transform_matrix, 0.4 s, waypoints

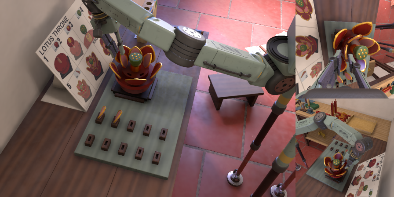R 782 -1 194, -34 1 -94, -94 2 34, 19. Base. Camera 486 835 971, 13 -63 -76, -97 -26 5
matrix: -0.020 -0.940 -0.341 0.782 -1.000 0.019 0.006 -0.001 0.001 0.341 -0.940 0.194; gripper: 0.019
base: 0.000 0.000 0.000

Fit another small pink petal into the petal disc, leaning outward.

matrix: -0.475 -0.825 -0.306 0.774 -0.880 0.445 0.166 0.028 -0.001 0.348 -0.938 0.214; gripper: 0.022
